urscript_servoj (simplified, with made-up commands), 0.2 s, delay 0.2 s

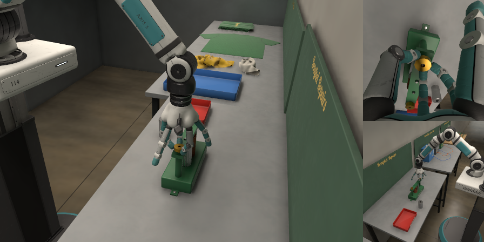R joints -9 45 96 0 40 -138, 618 94 156, 0 0 -100, -84 54 0, 28, tips 0 -23 146, 98 -32 141, 11 18 147, -14 18 147, -89 -29 145. Torso joints 855. Base. Camera 909 -592 676, -33 80 -50, 92 40 3
servoj([-0.1635, 0.7806, 1.6678, 0.0023, 0.6945, -2.4057])
rq_move(209)
set_thumb([0.000, -0.023, 0.146])
set_index([0.098, -0.032, 0.141])
set_middle([0.011, 0.018, 0.147])
set_ring([-0.014, 0.018, 0.147])
set_little([-0.089, -0.029, 0.145])
set_torso([0.855])
set_base([0.000, 0.000, 0.0000])

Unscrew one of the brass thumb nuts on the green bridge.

servoj([-0.1653, 0.7837, 1.6632, -0.0075, 0.6980, -1.6829])
rq_move(200)
set_thumb([0.000, -0.026, 0.146])
set_index([0.099, -0.032, 0.142])
set_middle([0.014, 0.021, 0.147])
set_ring([-0.015, 0.021, 0.147])
set_little([-0.090, -0.029, 0.145])
set_base([0.000, 0.000, 0.0001])
